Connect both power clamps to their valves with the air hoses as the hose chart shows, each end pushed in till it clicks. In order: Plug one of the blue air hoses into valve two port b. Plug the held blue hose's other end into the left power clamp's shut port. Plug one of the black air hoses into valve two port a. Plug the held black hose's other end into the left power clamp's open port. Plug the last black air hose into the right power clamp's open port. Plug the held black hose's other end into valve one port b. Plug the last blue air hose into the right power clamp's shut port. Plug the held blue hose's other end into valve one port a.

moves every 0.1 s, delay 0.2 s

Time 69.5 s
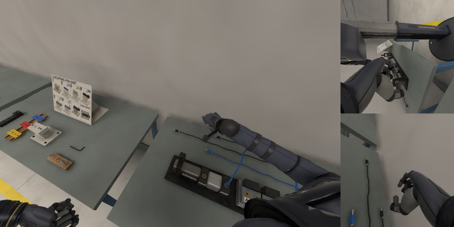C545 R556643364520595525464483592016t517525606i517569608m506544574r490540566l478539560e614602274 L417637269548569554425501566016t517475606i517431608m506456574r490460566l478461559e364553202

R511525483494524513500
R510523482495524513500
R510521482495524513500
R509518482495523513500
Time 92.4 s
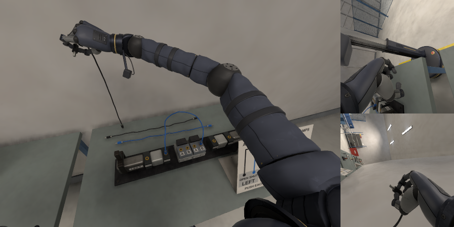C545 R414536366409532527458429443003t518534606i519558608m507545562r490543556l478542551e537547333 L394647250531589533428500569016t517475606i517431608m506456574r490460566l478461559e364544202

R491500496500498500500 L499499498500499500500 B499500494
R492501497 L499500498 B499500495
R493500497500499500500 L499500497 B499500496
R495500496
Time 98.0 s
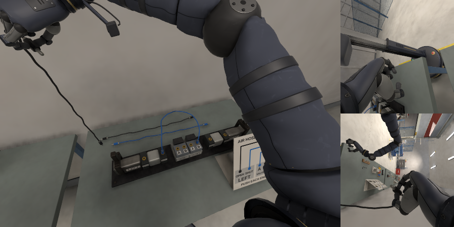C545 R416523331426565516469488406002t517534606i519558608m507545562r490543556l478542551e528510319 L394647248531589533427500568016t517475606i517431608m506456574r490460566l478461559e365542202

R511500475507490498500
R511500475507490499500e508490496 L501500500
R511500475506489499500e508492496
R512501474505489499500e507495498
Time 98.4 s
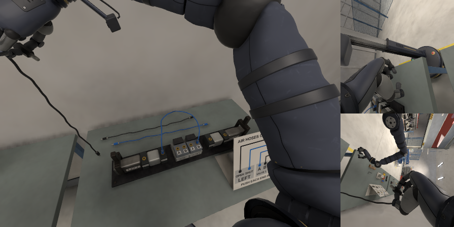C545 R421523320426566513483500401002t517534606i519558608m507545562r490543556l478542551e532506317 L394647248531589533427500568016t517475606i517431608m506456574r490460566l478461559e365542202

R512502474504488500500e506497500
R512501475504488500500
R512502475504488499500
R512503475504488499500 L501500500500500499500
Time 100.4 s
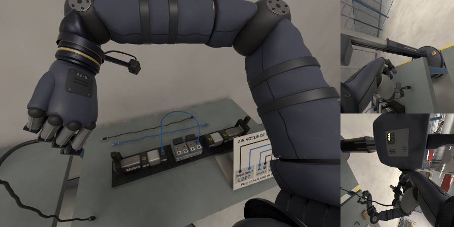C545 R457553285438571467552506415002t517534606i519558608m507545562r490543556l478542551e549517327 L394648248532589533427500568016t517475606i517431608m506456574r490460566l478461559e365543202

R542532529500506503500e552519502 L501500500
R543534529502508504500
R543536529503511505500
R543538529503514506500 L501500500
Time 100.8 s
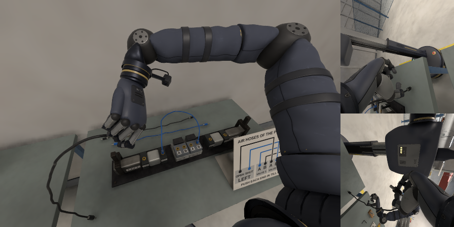C545 R474566298431568473543508410002t517534606i519558608m507545562r490543556l478542551e572526328 L394647247532589533427500568016t517475606i517431608m506456574r490460566l478461559e364543202

R543538528504517506500 L503502502499500500500
R542539527506519507500 L507506505498500500500
R539539526507522507500 L510509508496501501500
R535539525507524507500 L514512511495501501500
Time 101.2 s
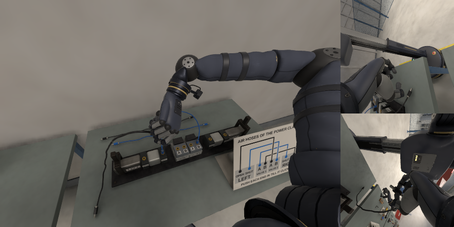C545 R490581309422562492522516404002t517534606i519558608m507545562r490543556l478542551e599538319 L395648248532589532427501568016t517475606i517431608m506456574r490460566l478461559e364545202

R531538523508525507500e542520460 L517514514494501502500
R527538521508527506500e535517461 L520516516493501504500
R523538520508527506500t502514493 L522517517492501506500
R520539519507527506500 L524516518491501507500
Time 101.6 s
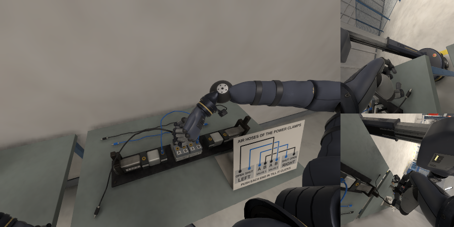C545 R506600323420550533479528406002t517534606i519558608m507545562r490543556l478542551e618548302 L403655254529593523428505569016t517475606i517431608m506456574r490460566l478461559e364561203

R518538517506527506500 L526516519491501508500
R518536514505527507500 L526516519491502510500
R517531511503524507500 L524513517491502510500
R515523507502519505500 L518509513493501508500
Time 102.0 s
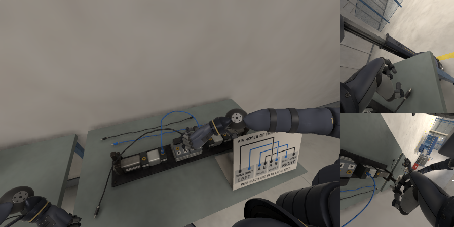C545 R515616332437539567441532426002t517534606i519558608m507545562r490543556l478542551e625554291 L413662262518598510429506570016t517475606i517431608m506456574r490460566l478461559e368583211

R512518505502515504500e503511492 L514506510496501507500
R511516504502513504500e503514491 L512505508496501506500
R513519504502514505500 L514506508495501506500
R516522505503517507500 L517507510494502509500
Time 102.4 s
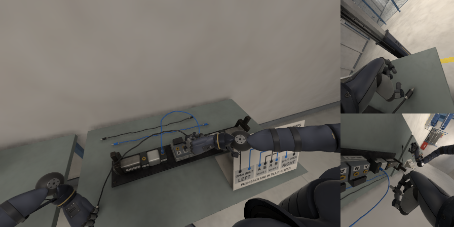C545 R522625335453533582422529444002t517534606i519558608m507545562r490543556l478542551e627559288 L420665266507600501430504571016t517475606i517431608m506456574r490460566l478461559e373593219

R519526506504520510500 L518507512494503511500
R520526505505519511500 L516505511495502510500
R516521503505515509500 L512503507496501507500
R508510501 L506501503498501503500
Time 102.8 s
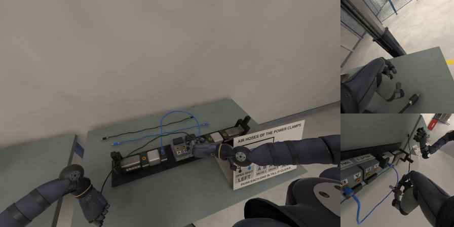C545 R529634337471524593409521466002t517534606i519558608m507545562r490543556l478542551e625566289 L426668270494600493431501573016t517475606i517431608m506456574r490460566l478461559e379602229

R502502500501502501500
hold
hold
hold
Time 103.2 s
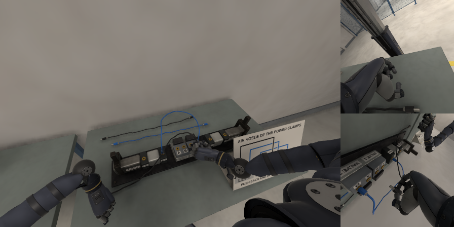C545 R533637338479519596405517475002t517534606i519558608m507545562r490543556l478542551e624568290 L428669271490599491432500574016t517475606i517431608m506456574r490460566l478461559e380603232

L500500500
Rt503515493
hold
hold
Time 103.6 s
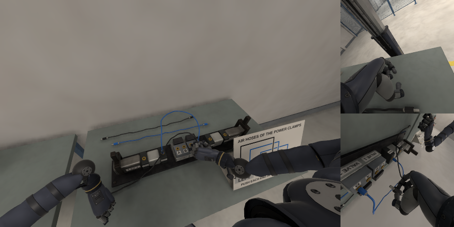C545 R532637338479519596405517475002t517534606i519558608m507545562r490543556l478542551e624568289 L428669271490599491432500573016t517475606i517431608m506456574r490460566l478461559e380603232

L497505506500503500500
L493510513500505500500
L490513518500507500500
L488515522500509500500
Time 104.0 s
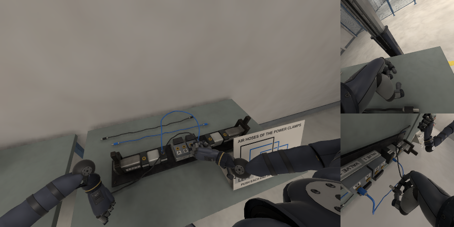C545 R533637338479519596405517475002t518534606i519558608m507545562r490543556l478542551e624568290 L427670273490599491434500575016t517475606i517431608m506456574r490460566l478461559e381604234

L487516523500510500500
L487516522500510500500
L489517519500508500500
L492517515500507501500
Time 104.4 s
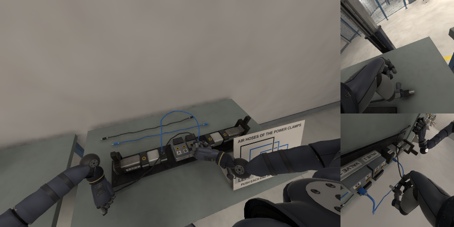C545 R533637338479519596405517475002t518534606i519558608m507545562r490543556l478542551e624568289 L421678283489599492446501584016t517475606i517431608m506456574r490460566l478461559e386606243

L496516509
L498514504
L499510500501500500500
L500506499
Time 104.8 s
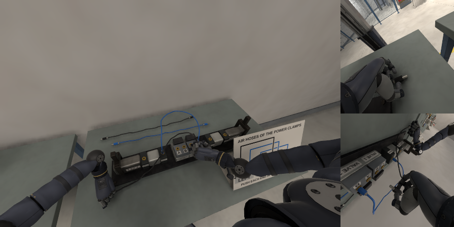C545 R532637338479519596405517475002t518534606i519558608m507545562r490543556l478542551e624568289 L418684288488599492452501588016t517475606i517431608m506456574r490460566l478461559e390608248

hold
Lm500500502
Lt500496500i500504500
hold
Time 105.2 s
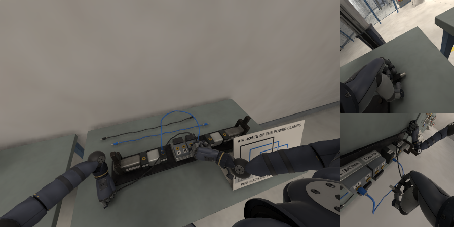C545 R532637338479519596405517475002t518534606i519558608m507545562r490543556l478542551e624568290 L418686288488599493452500588016t517475606i517431607m506456573r490460566l478461559e390608249

Lt500496500i500505500m500500501
Li500504501
Lt500498501i500504501
L500502499t500498501i500504501
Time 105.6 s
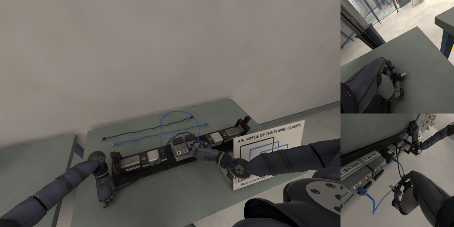C545 R532637338479519596405517475002t518534606i519558608m507545562r490543556l478542551e624568289 L418686288488599494452500588010t517471606i518436607m506457574r490460566l478461559e390608249

Lt500497500i500505500
Lt500497500i500505500
Lt500496500i500505500
Lt501500500i500501500
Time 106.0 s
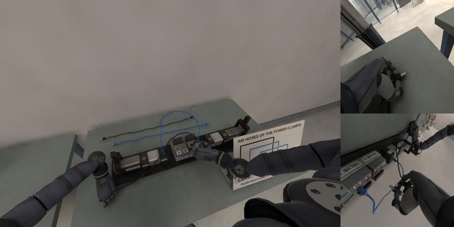C545 R532637338479519596405517475002t518534606i519558608m507545562r490543556l478542551e624568290 L418686288488599493452500588004t517468606i518441608m507457574r490460566l478461559e390608249

Lt501498499i501502499m500500497r500500497l501500498
Li501502498
Lt500496499i500504499m500500497r500500497l501500497
Li500504499m500500497r500500497
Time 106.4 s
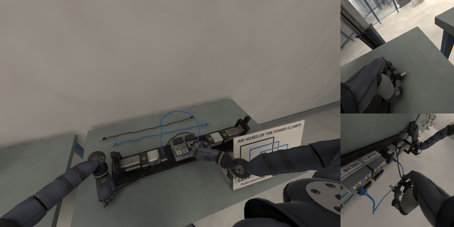C545 R532637338479519596405517475002t518534606i519558608m507545562r490543556l478542551e624568289 L418686288488599493452500588003t518467606i519441607m507456572r490460564l479461558e390609249

Lm500500497l500500498
Lt500498499m500500497r500500497l500500498
hold
Lm500500497r500499498l500499498
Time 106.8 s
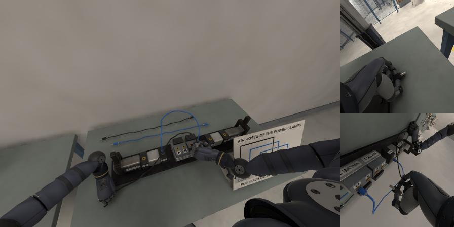C545 R532637338479519596405517475002t518534606i519558608m507545562r490543556l478542551e624568290 L418686288488599493452500588003t518467606i518442607m507456568r490460561l479461555e390609249

Lt500495498i501507497m500499498
Lt501489495i503512494l500499499
L499500499t501485492i503516491m500499499r500499499l500499499
R499500500499501501500 L499497499m500500498r500499498
R499499499 L499490499501500499500t503484492i500516491m500500498l500499498
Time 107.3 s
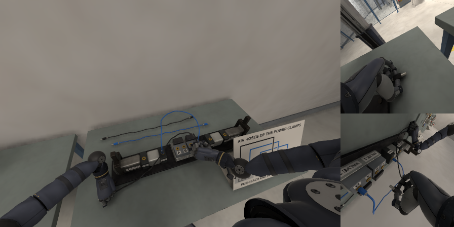C545 R532637338479519596404517476002t518534606i519558608m507545562r490543556l478542551e624568289 L418686288488599493452500588002t517466605i521443607m507455565r490459558l478459553e390608248

R500498499499501501500 L500479500503499497500r500499498
R501497499 L498471499506498494500
R501496500499500501500 L496466497509497490500
R502494500498499501500 L494463495512496486500
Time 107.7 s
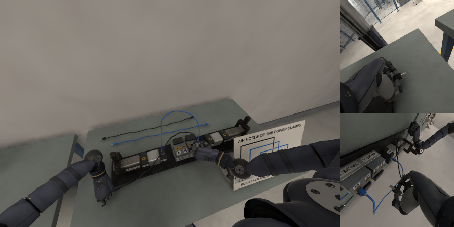C545 R533637338480521596404515476002t518534606i519558608m507545562r490543556l478542551e624568289 L418676288494600500450497587002t517466606i518443608m507455563r490458556l478458551e385605244

R502491500 L492460494514494484500
R503488501499499500500 L492459493516493482500
R503487501498498501500 L493458493516493480500
R503487501498498501500 L494458494516492480500
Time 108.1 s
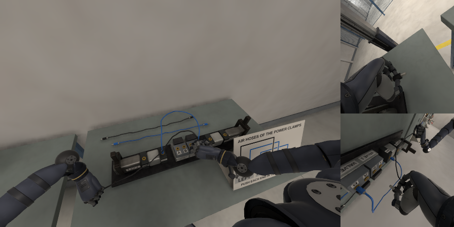C545 R534633338478523595404514475002t518534606i519558608m507545562r490543556l478542551e626565287 L416661286514597519443493581002t517466606i518443608m507455563r490458556l478458551e374594228

R502487502498498501500 L496460496517491480500
R502487503 L498463499517490481500
R501489504499499502500 L501466501516490482500
R500491504498499502500 L505469504515490484500
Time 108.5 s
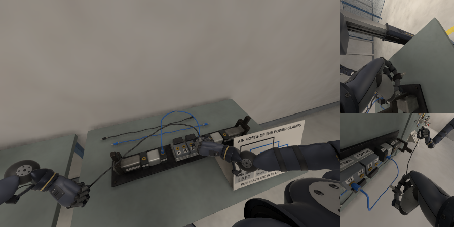C545 R534628339475525594405512472002t518534606i519558608m507545562r490543556l478542551e629561283 L415642286536582545430492571002t518466606i518443608m507455563r490458556l478458551e366578211

R499492504499500502500 L508474508514489485500
R498493504499500502500 L512479511514488486500
R497495504499500503500 L516484514514488487500
R497497504500501503500 L518488516514487488500
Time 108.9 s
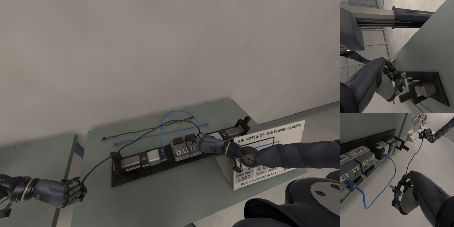C545 R534624341474526593405508471002t518534606i519558608m507545562r490543556l478542551e629559282 L420629290542558570416495555002t518466606i518443608m507455563r490458556l478458551e364564204

R497500505500502502500 L520492518513487489500
R497502506500503502500 L522496519512487491500
R496505506501504503500 L525500521511486492500
R497507506502505503500 L526504522511485493500
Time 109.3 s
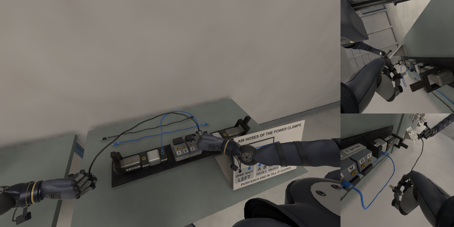C545 R532624343476525594403504474002t518534606i519558608m507545562r490543556l478542551e628561284 L429625299534537586407500537002t518466606i518443608m507455563r490458556l478458551e365567202

R497510507502506502500 L527509523510484494500
R497512507502507502500 L529512524509484495500
R498515508503509502500 L531515526509484497500
R498516508503510502500e486517518 L532517527507484498500
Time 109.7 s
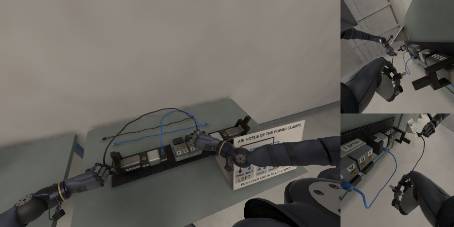C545 R531628347484521596401501484002t518534606i519558608m507545562r490543556l478542551e625566289 L440628310514522597401504514002t518466606i518443608m507455563r490458556l478458551e373589200

R497517509503511502500 L533519527506484498500
R497517509503511503500 L534519528505485499500
R497518508503511503500 L534519528503487500500
R497517507503511502500 L532518527501489500500
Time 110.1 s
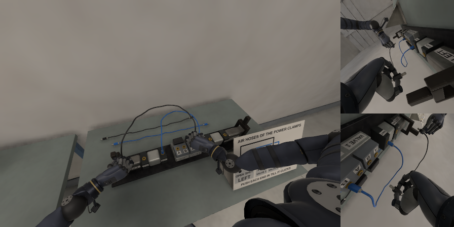C545 R531635350498517598400498498002t518534606i519558608m507545562r490543556l478542551e618575296 L451635320494514599400506493002t518466606i518443608m507455563r490458556l478458551e392613203

R497517506503510502500 L529517524501491499500
R498514505502508502500 L522514518500493499500
R499507502 L511507509
hold
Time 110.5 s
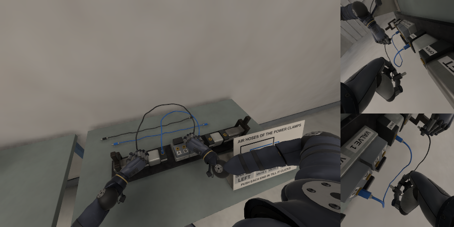C545 R530642353511513598401495512002t518534606i519558608m507545562r490543556l478542551e611584300 L462643330480513597403506479002t518466606i518443608m507455563r490458556l478458551e411627209

L500500499
hold
hold
hold
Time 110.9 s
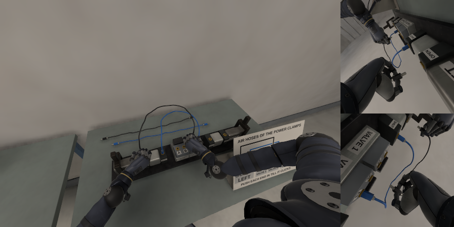C545 R530642353512513598401495513002t518534606i519558608m507545562r490543556l478542551e611585300 L463643331479514597403506478002t518466606i518443608m507455563r490458556l478458551e412627210

Li504516489m500499499r499499500
R500502500501500499500 L500501500501500501500
R499509500504500495500 L500508500503500501500
R499517499507500492500 L501516500505500501500
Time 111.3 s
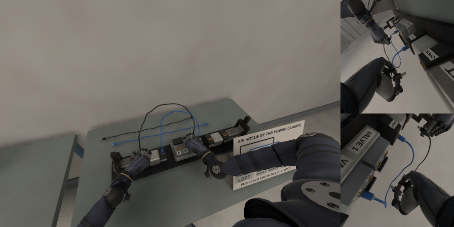C545 R530643353512512599401496513002t518534606i519558608m507545562r490543556l478542551e611585300 L463644331479512597403506479002t518466606i518443608m507455563r490457556l478458551e412627210

R500521499508500492500 L501520500505500501500
R501522499506500494500 L501520500503499501500
R500518500503500497500e489511503 L500517500
R499514500 L500513500
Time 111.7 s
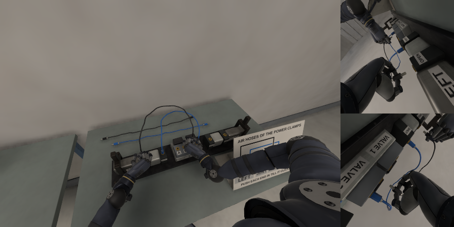C545 R530652353513501599401505513002t518534606i519558608m507545562r490543556l478542551e606592301 L463652331479507597403506478002t518466606i518443608m507454562r490457556l478458551e427631205

R499510500 L499510500
R500508500 L499508500
R500506500 L500506499
R500505500 L501505499
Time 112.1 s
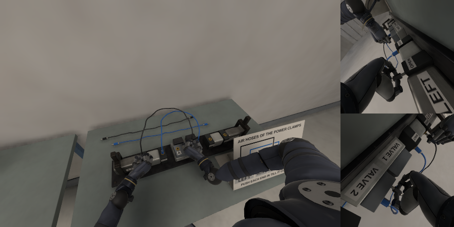C545 R530656353513500599401505513003t518534606i519558608m507545562r490543556l478542551e604594301 L463656331479506597403506478002t518466606i518443608m507454562r490457556l478458551e432632205

L500504500
hold
hold
hold
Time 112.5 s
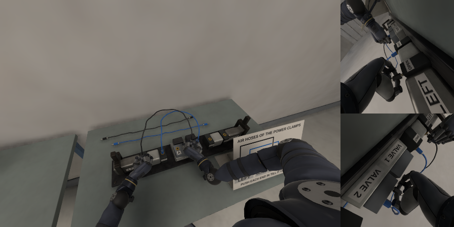C545 R530657353513500599401505513002t517534606i519558608m507545562r490543556l478542551e603595302 L463657332479506597403506478002t517466606i518443608m507454562r490457556l478458551e433632205

hold
R501505500 L499505500
R501508500 L499508500
R501510499 L499509500
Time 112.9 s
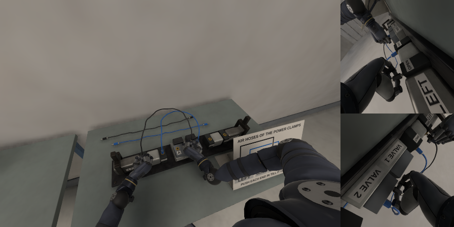C545 R530657354513500599401505513002t517534606i519558608m507545562r490543556l478542551e603595302 L463657332479506597403506478002t517466606i518443608m507454562r490457556l478458551e433632205

R502512499499500499500 L498510500
R502514500 L498513500
R502514500t505514493 L498514500
R502515500t504515491i503484490 L497515500
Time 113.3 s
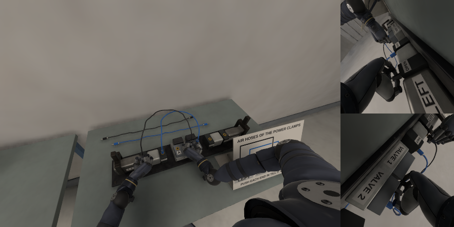C545 R530659354513499599401505513002t515534606i519558608m507545562r490543556l478542551e601597302 L463659332479505598403507478002t516466606i518443608m507454562r490457556l478458551e435633207

R502515501 L497516500
R502512501 L497513500
L497513499
R502512501
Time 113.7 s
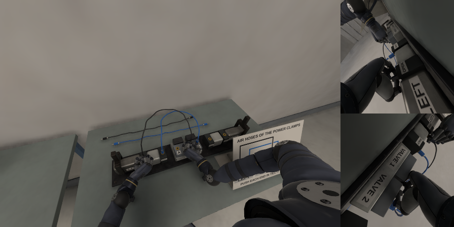C545 R530661354513500599401503513002t514535605i519558608m507545562r490543556l478542551e601598302 L463660333479505598403507479002t514465606i518442608m507454562r490457556l478458551e436633208

hold
hold
R502507501 L497507500
R502502501 L497503500
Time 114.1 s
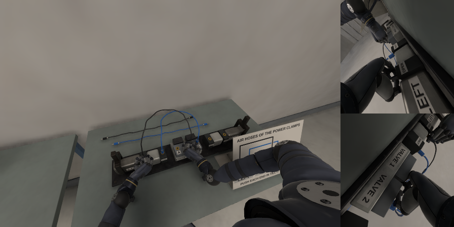C545 R530661354513501599401503513002t514535605i519558608m507545562r490543556l478542551e601598302 L463660333479505598403507479002t514465606i518442608m507454562r490457556l478458551e436633207

R502499501 L497500500499500501500
R502497500 L497498499
R502496500 L497497499
R501496501 L498497499
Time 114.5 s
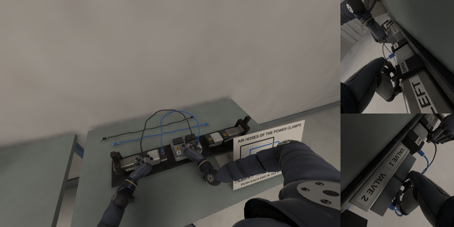C545 R531659352513501599401505513002t516535605i519558608m507545562r490543556l478542551e602596300 L463659331479507597403506478002t517465606i518442608m507454562r490457556l478458551e434632205

R501496500 L498497499
hold
Lt502484492i504516490
hold
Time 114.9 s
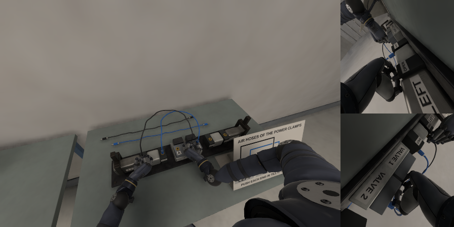C545 R531659352513501599401506513002t518535605i519558608m507545562r490543556l478542551e603596300 L463659331479507597403505478002t517466606i518443608m507454562r490457556l478458551e434632204

Rt501511495i502488493 Lt501488494i503513493
R500498500t500504498i500495498 L499498499t501496498i501505498
R500501500t500499500i499500500 L499499500t500501500i500499500
R500504499t498498500i497501500 L500500500t500503500i500499499
Rt500496501i500502499 Lt500504500i500498499
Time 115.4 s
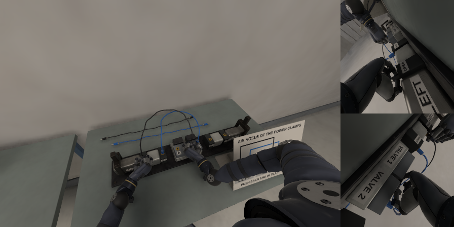C545 R531659353513501599401505513003t518534606i520559608m507545562r490543556l478542551e602596301 L463659331479506597403505478003t517466606i518441609m507454562r490457556l478458551e434632205

Rt500496500i499504499 Lt500504500i500497499
R500501500t499491500i498510499m500499505r500500503l500498504 Lt500507501i499490499m500501505r500501502l501502502
Rt500495500i497509500m500498507r500499504l500499503 Lt500505501m500501506r500502506l501502505
Ri498505500m500498508r500498507l501498506 Lt500503500i499495500m500500506r500501504l500501504
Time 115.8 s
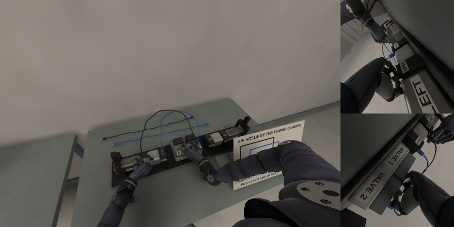C545 R531659353513501599401506513012t517528606i519564608m507545564r490543557l478541551e602596300 L463659331479506597403506478011t517472606i518436608m507455564r490457557l478459551e434632205

R500500499i499500500m500500506r500499504l501499503 L500500499m500500506l500501503
R499499494m500501504r500501503l500500503e499500502 L501499494i500501500m500501505r500500502l500500502
R499498487m500501503r500500502l500500502 L503498487m500501504e505498487
R498494479r500500502 L505495480r500500502l501500502
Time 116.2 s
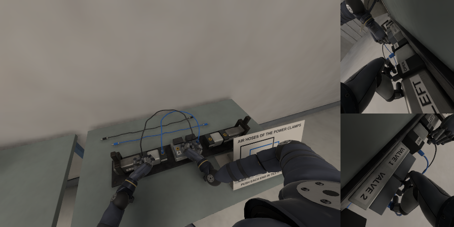C545 R531659352513500599401506513016t517525606i517569607m507543572r490541563l479539556e602596301 L463659331479506597403506478017t517475606i517431608m507456571r490459561l478461556e434632204

R499491474500501501500 L506492475499501500500r500500502
R499488474499502503500r500499501l501500501 L504491472497503500500r500500502l501500502
R497485477498504505500 L501492471496505500500r500500502
R493480484497506508500r500499501 L496496471493507500500
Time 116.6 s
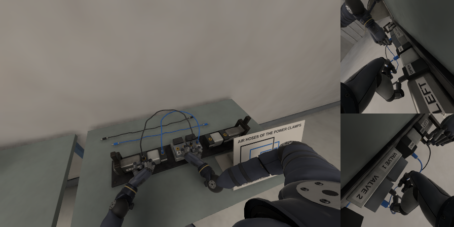C545 R530656343514501599401504514016t518525606i517568607m507544574r490541565l478539558e604596298 L465657322480508598402505479016t517475606i517431607m507456574r490459564l479461558e431629195

R490476492495508511500l500500501 L491501471491508500500r500501501
R488473500494510513500e496501503 L484504470489510500500
R486471505493511515500e492502507 L480505468487512499500
R483469511491512518500 L476505466486513500500
